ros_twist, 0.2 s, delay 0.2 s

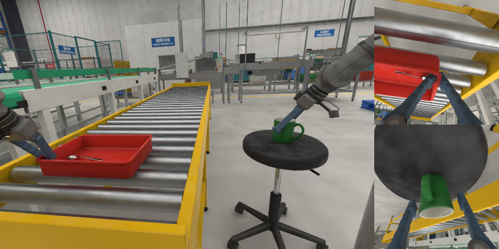R 579 -308 51, 49 29 -82, -50 86 0, 112. L 581 579 49, 47 -18 -87, 36 93 0, 3. Camera -43 245 304, 93 -20 -30, -23 -97 -5

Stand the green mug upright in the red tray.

right_twist: {linear: {x: 0.001, y: -0.002, z: -0.001}, angular: {x: 0.00, y: 0.00, z: 0.00}}
right_gripper: {position: 0.046}
left_twist: {linear: {x: 0.000, y: 0.000, z: 0.000}, angular: {x: 0.00, y: 0.00, z: 0.00}}
left_gripper: {position: 0.000}
